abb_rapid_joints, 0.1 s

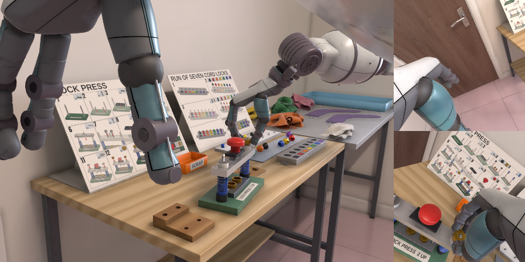R joints 137 67 -93 123 66 -71 58, 711 -262 137, 0 1 -100, 100 4 0, 18, tips 19 39 152, 35 75 154, 10 79 154. L joints 132 85 -63 123 86 -88 37, 598 428 307, 0 0 -100, -100 0 0, 119, tips 22 14 152, 30 -130 154, 6 -130 154. Torso joints 268. Base. Camera 396 625 387, 45 -86 -24, -88 -47 2
T_ROB_R: MoveAbsJ [136.8,66.5,-93.2,122.7,65.9,-71.3,58.3], vmax, fine, tool0;
T_ROB_R: g_MoveTo 17.9;
T_ROB_R: Set_thumb [19.4,38.7,152.4];
T_ROB_R: Set_index [34.8,74.8,154.1];
T_ROB_R: Set_middle [9.6,79.1,154.3];
T_ROB_L: MoveAbsJ [132.4,85.1,-62.8,122.5,85.6,-88.0,36.9], vmax, fine, tool0;
T_ROB_L: g_MoveTo 119.0;
T_ROB_L: Set_thumb [21.5,13.6,151.9];
T_ROB_L: Set_index [29.9,-129.6,153.6];
T_ROB_L: Set_middle [5.8,-130.2,154.5];
Set_torso [267.7];
Set_base [0.0,0.0,0.0];

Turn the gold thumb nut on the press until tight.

T_ROB_R: MoveAbsJ [133.0,64.6,-88.5,123.7,61.6,-80.2,69.0], vmax, fine, tool0;
T_ROB_R: g_MoveTo 0.0;
T_ROB_R: Set_thumb [32.0,61.6,145.4];
T_ROB_R: Set_index [31.8,64.9,150.6];
T_ROB_R: Set_middle [8.5,65.1,148.4];
T_ROB_L: MoveAbsJ [132.4,85.1,-62.7,122.7,85.7,-88.1,37.1], vmax, fine, tool0;
